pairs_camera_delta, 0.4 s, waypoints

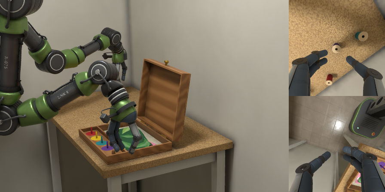R -58 156 1435, 4 96 28, -78 -14 61, 30, tips 0 -24 145, 12 23 146, -12 23 147. L -119 -82 2326, 4 96 28, 41 -27 87, 46, tips 0 32 145, 12 -31 146, -12 -31 147. Base. Camera 674, -4 -96 -28

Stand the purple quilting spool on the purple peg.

R: position x=+0 y=+1 z=+0 thumb thumb_x=+0 thumb_y=+0 thumb_z=+0 index index_x=+0 index_y=+0 index_z=+0 middle middle_x=+0 middle_y=+0 middle_z=+0 | L: position x=-1 y=+38 z=+11 rotation rx=-0.4 ry=-8.3 rz=-2.4 grip=+1 thumb thumb_x=+0 thumb_y=+1 thumb_z=+0 index index_x=+0 index_y=+0 index_z=+0 middle middle_x=+0 middle_y=+0 middle_z=+0 | base forward=+0 left=+0 turn_left=+0.0
